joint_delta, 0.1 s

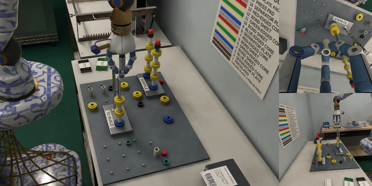R joints 10 12 -17 99 3 69 -110, 440 -175 344, 0 -1 -100, 12 99 -1, 12, tips 0 -13 146, 14 8 146, -12 7 147. Torso joints 509. Base. Camera 313 -898 913, 19 72 -67, 97 -22 4

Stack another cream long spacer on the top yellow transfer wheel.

R471482516515493506546488t500510495i488493494m513491492
